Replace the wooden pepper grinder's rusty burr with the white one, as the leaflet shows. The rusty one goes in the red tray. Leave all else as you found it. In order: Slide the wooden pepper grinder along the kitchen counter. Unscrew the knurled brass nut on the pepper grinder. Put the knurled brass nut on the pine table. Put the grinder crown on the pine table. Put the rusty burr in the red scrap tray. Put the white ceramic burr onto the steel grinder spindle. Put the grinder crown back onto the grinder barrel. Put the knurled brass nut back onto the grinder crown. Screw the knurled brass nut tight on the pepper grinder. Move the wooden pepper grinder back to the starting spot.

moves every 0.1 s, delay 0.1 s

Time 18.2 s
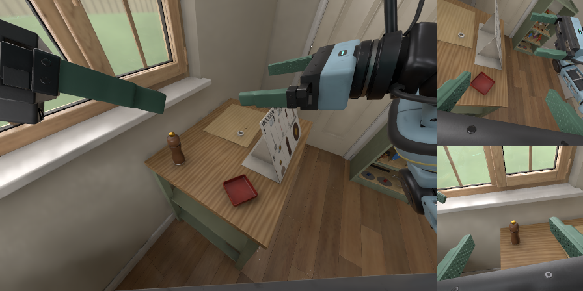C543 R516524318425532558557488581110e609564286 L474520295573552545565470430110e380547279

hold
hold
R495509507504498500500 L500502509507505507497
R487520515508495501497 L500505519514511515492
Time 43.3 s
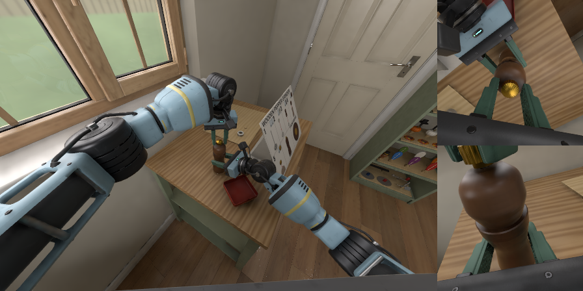C543 R497621358425534556560500580046e584610266 L500595355500600500400500499032e448547298

L500500500500551500500e499502500
L500500500499532500500
hold
L500500500500501500500
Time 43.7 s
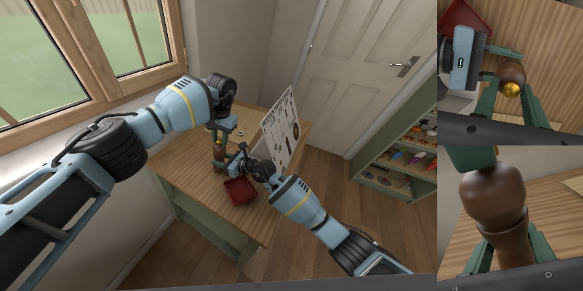C543 R497621358425534556560500580046e584610266 L500595355500600500417500555032e448547298

hold
hold
L500500500500500500467
hold
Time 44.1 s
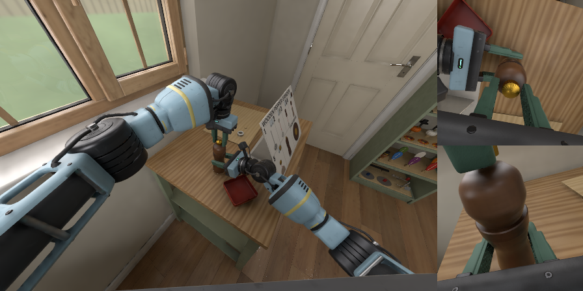C543 R497621358425534556560500580046e584610266 L500595355500600500417500555032e448547298

hold
hold
L500500500500496500500
L500500500500477500500
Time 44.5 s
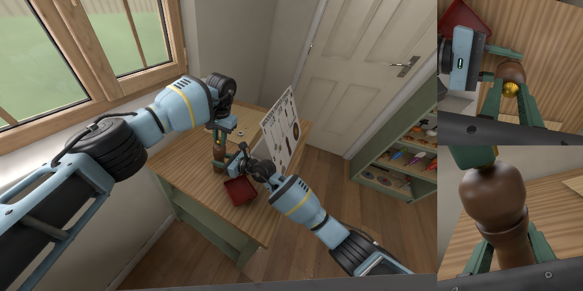C543 R497621358425534556560500580046e584610266 L500595355500600500416500555023e448547298

L500500500501457500500
L500500500501447500500
L500499500501445500500
L500499500500446501500
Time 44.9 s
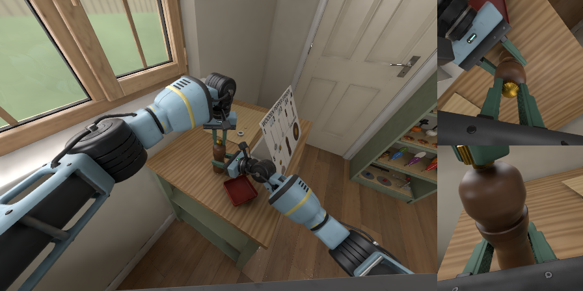C543 R497621358425534556560500580046e584610266 L500595355501600500400501493022e447548298

L500499500500446501500
L500499500501445501500
L500499500501446501500
L500499500501446500500
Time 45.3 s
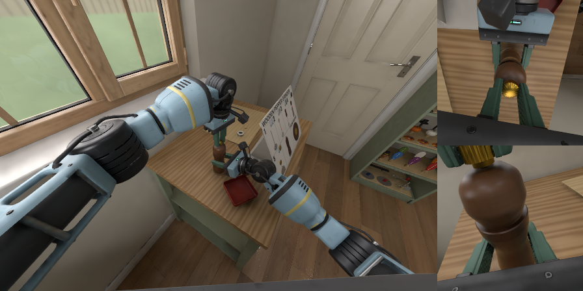C543 R497621358425534556560500580046e584610266 L500595355500600500437500422023e448548298

L500498499501445500500
L500498500500445500500e502505499
L500498500500446500500
L500498499501446501500
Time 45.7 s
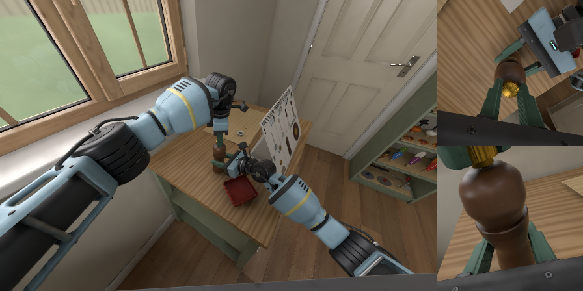C543 R497621358425534556560500580046e584610265 L500595355500600500515500401022e448549298

L500498499501446501500
L500498500500446500500
L500498500500446500500
L500497500501445501500
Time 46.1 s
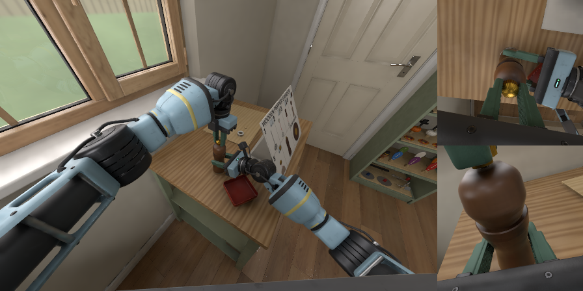C543 R497621358425534556560500580046e584610266 L500595355500600500583499444022e449551298

L500497499501445501500
L500497499501446501500
L500497499500446501500
L500497500500445501500
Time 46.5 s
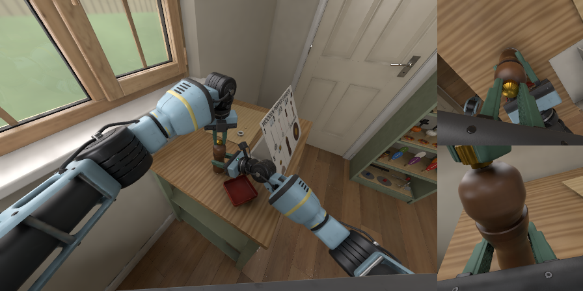C543 R497621358425534556560500580046e584610265 L500594355500600500597500523022e449552298

L501497500501445501500e504504498
L500497499501446501500
L500497499500446500500
L500496499500446500500
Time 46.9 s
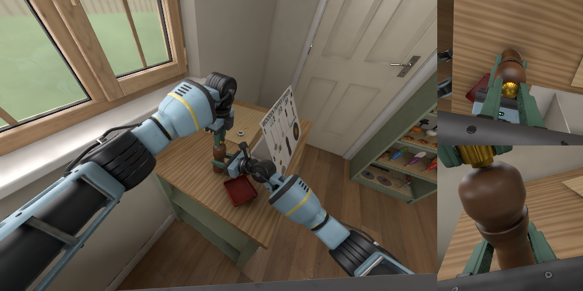C543 R497621358424533556560500580046e584610265 L500594355500600500549500587022e450554297

L500496499500446501500
L501496499500446501500
L501497499500449500500
L500497499500468500500
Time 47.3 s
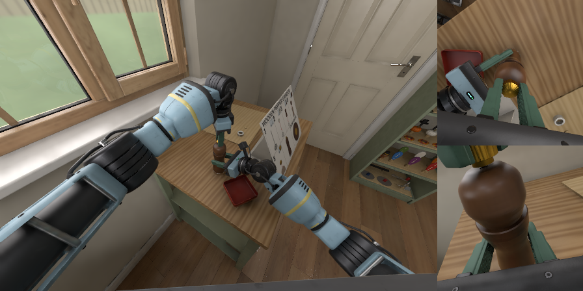C543 R497621358424533556560500580046e584610265 L500594355500600500469500595022e451555297

L500497499500489500500
hold
hold
L500496500500500500510
hold
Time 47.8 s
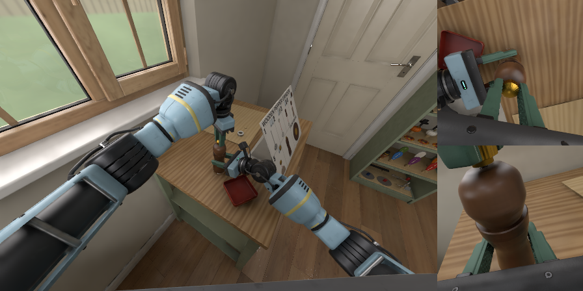C543 R497621358425534556560500580046e584610265 L500594355500600500452500588022e451555297

L500498499
hold
L500502500500504500500
L499501500500523500500
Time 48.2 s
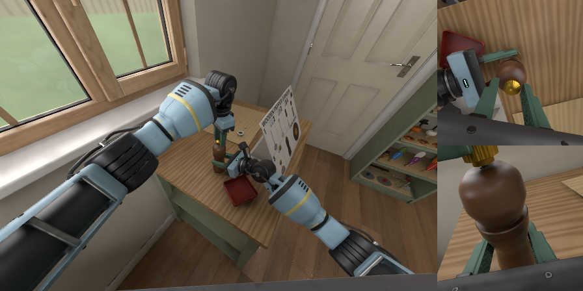C543 R497621358425534556560500580046e584610266 L500593355500600500452500588032e451555297

L499501500499544500500
L500500501499552500500
L500500500500554500500
L500500500500555500500
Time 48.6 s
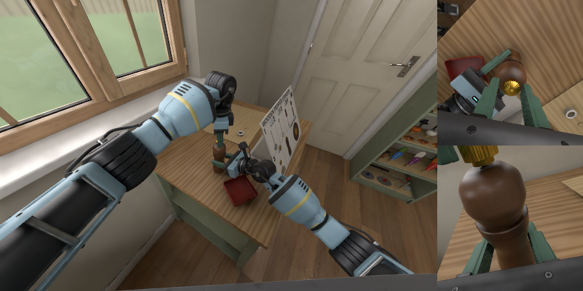C543 R497621358425534556560500580046e584610266 L500594355500600500505500600032e451553297

L499501501499554500500e500499499
L500501500499554500500
L500501500500554500500
L499499501500554499500
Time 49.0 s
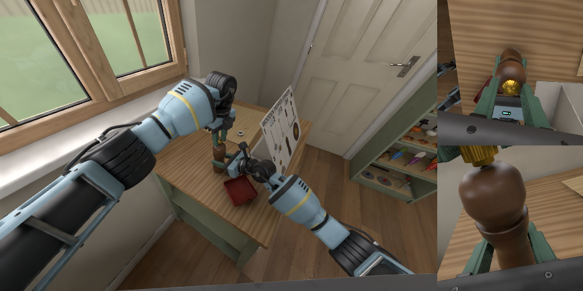C543 R497621358425534556560500580046e584610266 L500594355500600499577501564032e450553298

L499500500499555500500
L500500500499555500500
L501500500499554499500
L500500500500554499500
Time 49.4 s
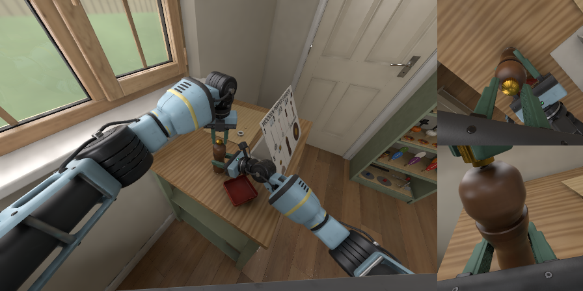C543 R497621358425534556560500580046e584610266 L500594355500600500599500486032e449551298

L500501500500554500500
L500501500500554500500
L500500501499554500500
L500500501499555500500
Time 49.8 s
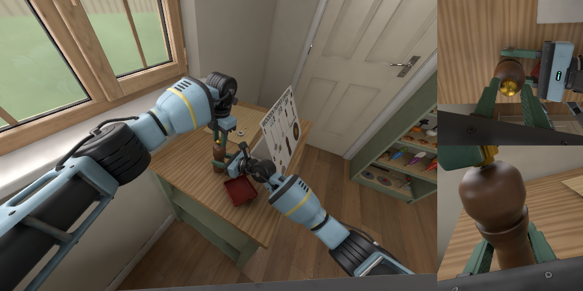C543 R497621358425534556560500580046e584610266 L500594355500600500557500418032e448550298

L500500500499555499500
L499500500499554499500
L500500500500554500500
L500500500500554500500e500501500
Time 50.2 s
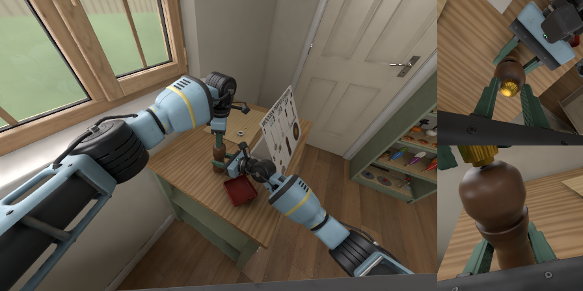C543 R497621358425534556560500580046e584610266 L500594355500600500478500402032e448548298

L500500500499554500500
L500501500499554500500
L500501500500555500500
L500500500499555500500
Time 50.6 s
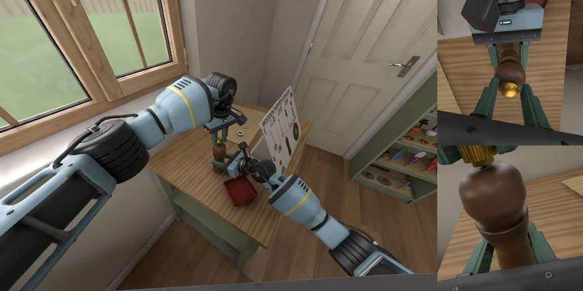C543 R497622358425534556560500580046e584610266 L500595355500600500414500450032e448548298

L500500500499554500500
L500500500499554499500
L499501500499550500500
L500500500500531500500
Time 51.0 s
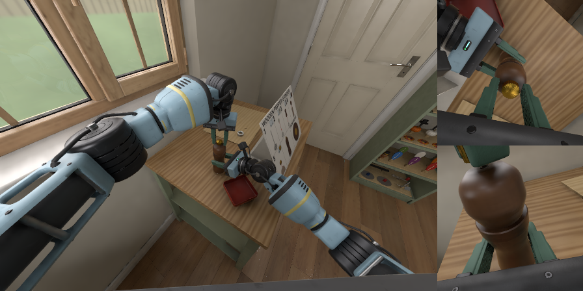C543 R497622358425534556560500580046e584610266 L500595355500600500405500530032e447547298

L501500500500511500500
hold
L500500500500500500500
L500500500500500500467
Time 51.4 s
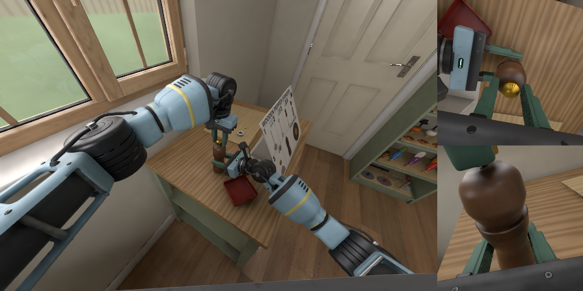C543 R497622358425534556560500580046e584610266 L500595355500600500417500555032e448547298

hold
hold
hold
L500500500500496500500
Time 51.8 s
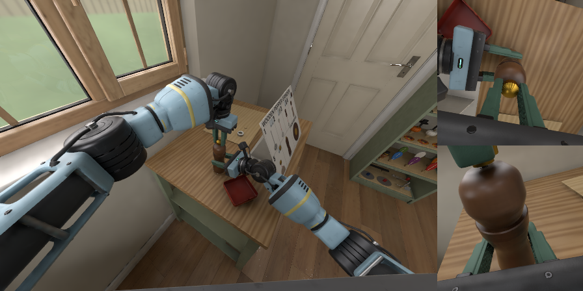C543 R497622358425534556560500580046e584610266 L500595355500600500417500555023e448547298

L500500500500477500500
L500500500501457500500
L500500500501447500500
L500500500501445500500
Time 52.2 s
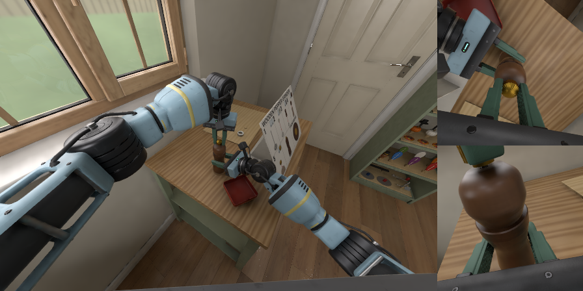C543 R497622358425534556560500580046e584610266 L500595355500600500401500514023e448547298

L500500500501446500500e501505501
L500499500500446501500
L500499500500445501500
L500499500501445500500
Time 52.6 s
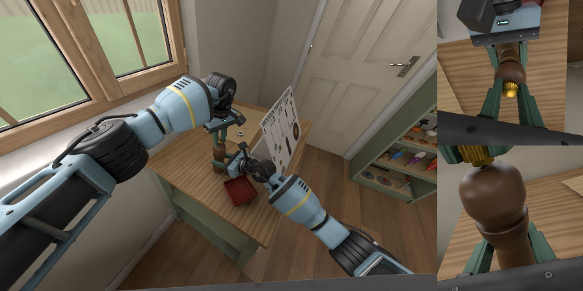C543 R497621358425534556560500580046e584610266 L500594355500600500423500437023e448548298

L500499500501446500500
L500499500500446501500
L500499500500446501500
L500498499501446500500
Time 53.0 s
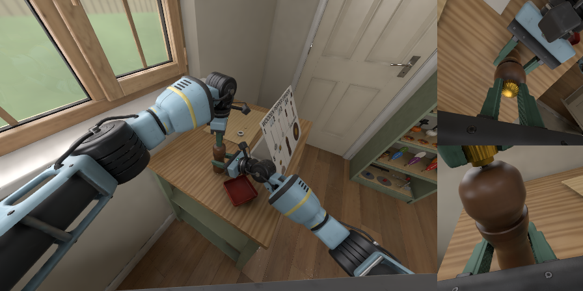C543 R497621358425534556560500580046e584610266 L500594355500600500494500400023e449549298

L500498499501446500500
L500498500501445501500
L500498500500445501500e504505498
L500498500501446500500
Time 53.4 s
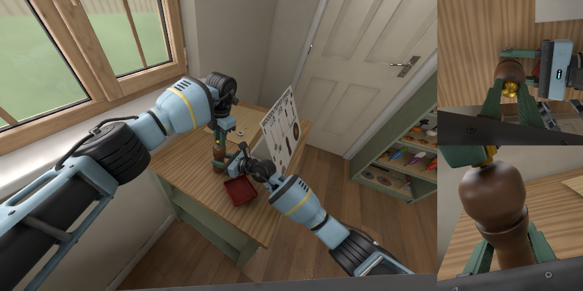C543 R497621358425534556560500580046e584610266 L500594355500600500570500428023e449549298

L500498499501446500500
L500498499500445501500
L500497500500445501500
L500497500501446501500
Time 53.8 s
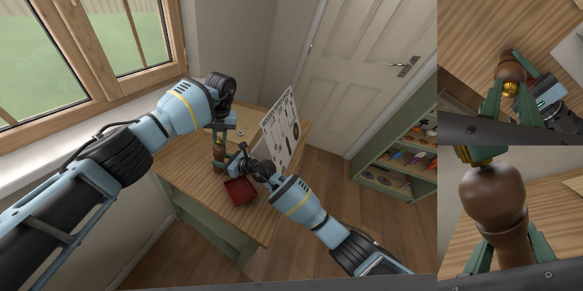C543 R497621358425534556560500580046e584610265 L500594355500600500600500503023e449552298

L500497499501446501500
L500497499500446500500
L500497499500446500500
L501497499500446501500
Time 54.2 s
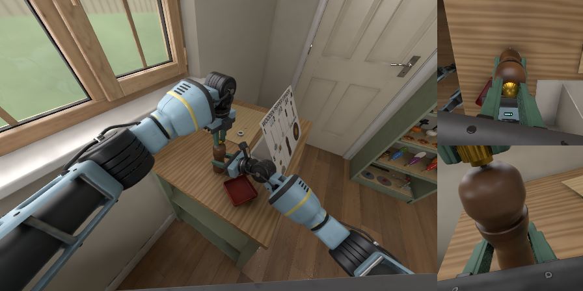C543 R497621358425534556560500580046e584610265 L499594355501600500566500575022e450553298

L501497499500445501500
L500497499501445500500
L500496499501446500500
L500496500500450500500e506504498
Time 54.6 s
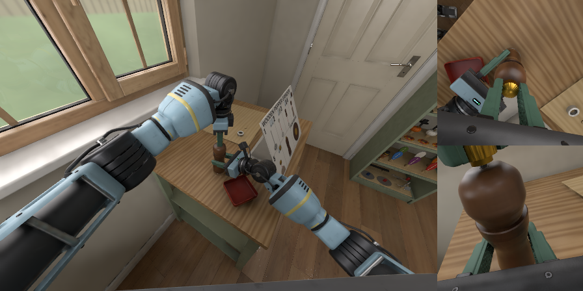C543 R497621358425533556560500580046e584610265 L500594355500600500489500599022e450554297

L500497500500468500500e506502500
hold
hold
hold
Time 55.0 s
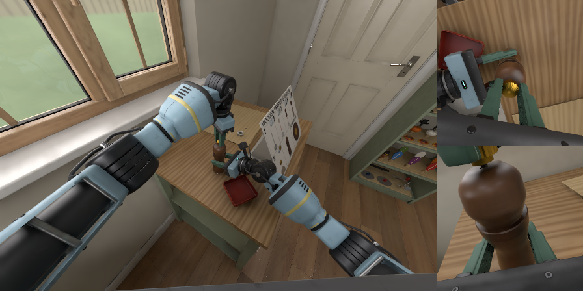C543 R497621358425534556560500580046e584610265 L500594355500600500452500588022e451556297

L500496499500500500510
hold
hold
L500502500
L500502500499512500500
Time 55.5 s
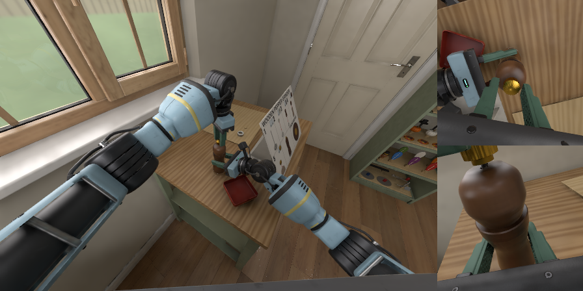C543 R497622358425534556560500580046e584610266 L500593355501600500452500588032e451555297

L500502500499534500500
L500501500500548500500
L500501500500552500500
L499501500500553500500
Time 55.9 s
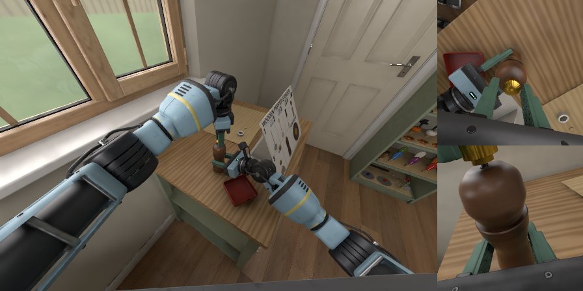C543 R497621358425534556560500580046e584610266 L500593355500600500494500600032e451554297

L499501501499553500500
L500500501499553500500
L501500500500553500500
L499501500500553500500
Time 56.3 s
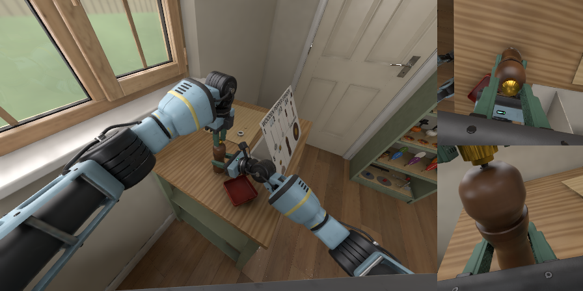C543 R497621358425534556560500580046e584610266 L500594355500600500568500574032e450552298

L499501500499553499500
L500500500499553499500
L500500500500553500500
L500501500500553500500
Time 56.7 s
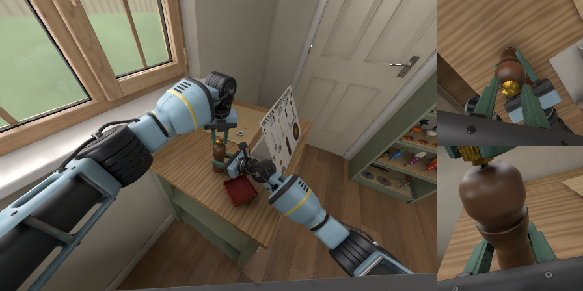C543 R497621358425534556560500580046e584610266 L500594355500600500600500502032e449551298

L500501500499553500500e501501500
L500500500499541500500
L501500500500519500500
L500500500500505500500
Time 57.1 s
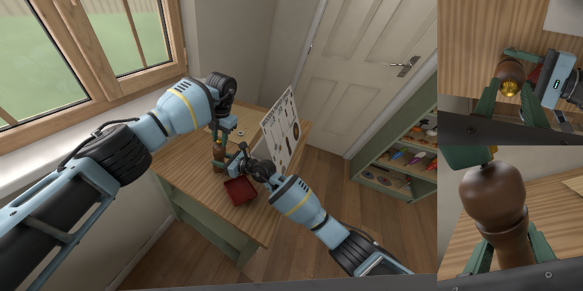C543 R497621358425534556560500580046e584610266 L500594355500600500575500434032e449550298

hold
L500500500
L500500500500499500467
hold
